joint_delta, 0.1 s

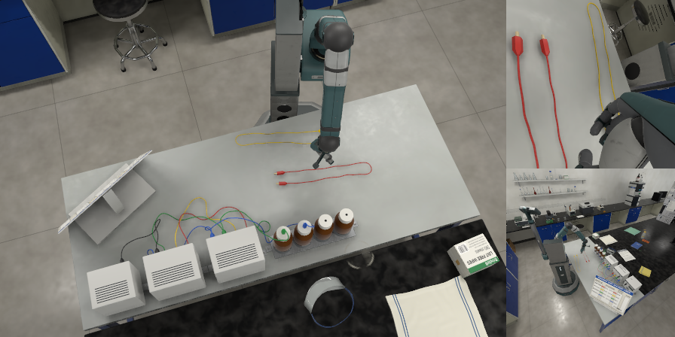R joints 92 36 112 51 135, 59 -405 82, 42 -15 -89, -54 75 -38, 13, tips 17 27 106, 17 67 108, 6 43 74. Torso joints 661. Base. Camera -147 -1284 1943, -4 41 -91, 100 3 -3

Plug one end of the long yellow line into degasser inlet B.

R482498541540602500t500500500m500500500
